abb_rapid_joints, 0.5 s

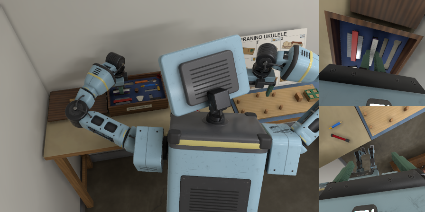R joints -3 136 82 119 -41 97 -104, 322 -174 272, 0 0 -100, 0 -100 0, 110. L joints 136 74 -94 102 -84 99 -48, 475 448 78, 0 0 -100, 97 24 0, 13. Torso joints 335. Base. Camera -486 137 1183, 62 7 -79, 8 -100 -3
T_ROB_R: MoveAbsJ [-2.7,136.1,81.5,119.3,-40.7,97.4,-104.3], vmax, fine, tool0;
T_ROB_R: g_MoveTo 110.0;
T_ROB_L: MoveAbsJ [136.4,73.9,-93.7,101.6,-84.1,99.3,-48.3], vmax, fine, tool0;
T_ROB_L: g_MoveTo 13.2;
Set_torso [334.5];
Set_base [0.0,0.0,0.0];

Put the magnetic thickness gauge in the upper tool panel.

T_ROB_L: MoveAbsJ [135.6,74.1,-94.0,101.9,-84.5,98.3,-48.3], vmax, fine, tool0;
T_ROB_L: g_MoveTo 9.2;
Set_base [0.0,-0.1,0.0];
